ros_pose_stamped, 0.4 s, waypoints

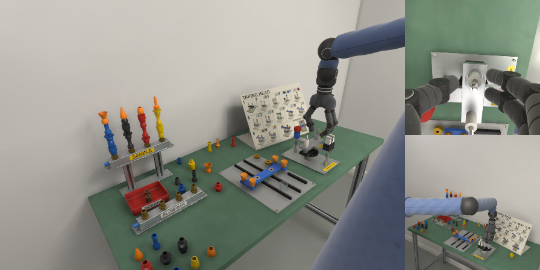R 768 -581 992, 1 0 -100, -97 -23 -1, 38, tips 0 -31 177, 15 29 178, -15 29 178. Base. Camera 40 272 1495, 84 -32 -44, -39 -92 -7
pose: {position: {x: 0.7683, y: -0.5810, z: 0.9925}, orientation: {x: -0.784, y: 0.621, z: -0.002, w: 0.003}}
gripper: {position: 0.0375}
thumb: {thumb_x: 0.0000, thumb_y: -0.0310, thumb_z: 0.1771}
index: {index_x: 0.0152, index_y: 0.0287, index_z: 0.1779}
middle: {middle_x: -0.0152, middle_y: 0.0294, middle_z: 0.1783}
base: {forward: 0.0000, left: 0.0000, turn_left: 0.000}

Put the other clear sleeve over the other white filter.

pose: {position: {x: 0.7520, y: -0.5464, z: 1.0255}, orientation: {x: -0.784, y: 0.621, z: -0.001, w: 0.003}}
gripper: {position: 0.0376}
thumb: {thumb_x: 0.0000, thumb_y: -0.0311, thumb_z: 0.1771}
index: {index_x: 0.0152, index_y: 0.0285, index_z: 0.1779}
middle: {middle_x: -0.0152, middle_y: 0.0304, middle_z: 0.1783}
